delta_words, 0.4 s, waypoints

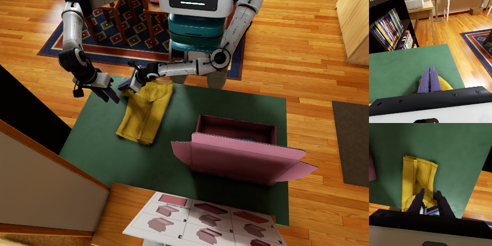R -344 721 524, 11 99 12, -97 8 23, 40. L -380 876 711, -79 60 14, 18 0 98, 3. Base. Camera 903, -4 87 49, 100 5 0

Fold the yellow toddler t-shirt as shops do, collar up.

R left 5 away 2 tipnear 1 L right 2 up 4 tipaway 0 open 32
